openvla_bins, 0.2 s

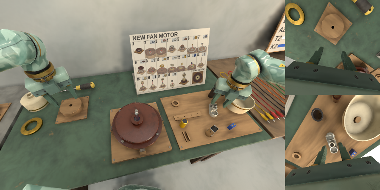R 351 36 532, 0 64 77, 92 30 -25, 39. L -300 17 451, 1 64 77, 82 -44 36, 59. Base. Head 6 50. Camera 495, 0 -64 -77

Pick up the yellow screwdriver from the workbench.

128 128 128 128 128 128 89 126 116 151 127 105 100 128 128 128 128 128 128
